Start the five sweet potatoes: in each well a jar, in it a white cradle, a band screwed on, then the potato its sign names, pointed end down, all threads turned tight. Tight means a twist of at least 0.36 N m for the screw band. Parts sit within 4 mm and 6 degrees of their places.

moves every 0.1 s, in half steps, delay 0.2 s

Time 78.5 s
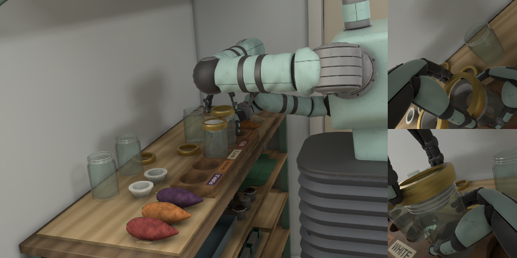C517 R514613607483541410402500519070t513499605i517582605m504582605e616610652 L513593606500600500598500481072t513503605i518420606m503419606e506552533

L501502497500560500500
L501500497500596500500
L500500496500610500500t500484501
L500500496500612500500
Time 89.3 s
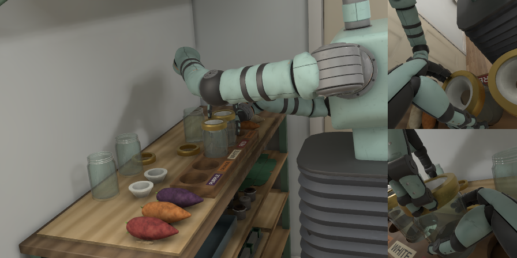C517 R514613607481540410402500520069t515500604i517581605m504581606e617610652 L513596607501600500402501483070t513501605i518418605m503420605e510560536

hold
hold
Lt491469497
Rt495521499
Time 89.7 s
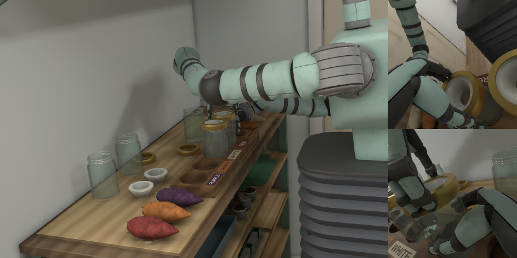C517 R514613607481540410402500520069t514500604i517581605m504581606e617610652 L513596607501600500402501483070t512501605i518418605m503420605e510560536

hold
hold
hold
hold
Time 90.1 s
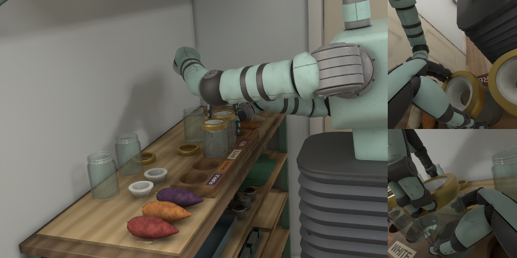C517 R514613607481540410402500521069t514500604i517581605m504581606e617610652 L513596606501600500402501482070t511501605i518419605m503419605e510560536

hold
hold
hold
hold
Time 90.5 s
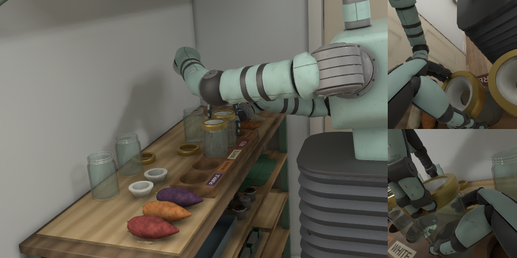C517 R514613607481540410402500521069t513500604i517581605m504582606e617610652 L513596607501600500402501482070t511501605i518419605m503419605e510560536

hold
hold
hold
Rt495521499i502487501
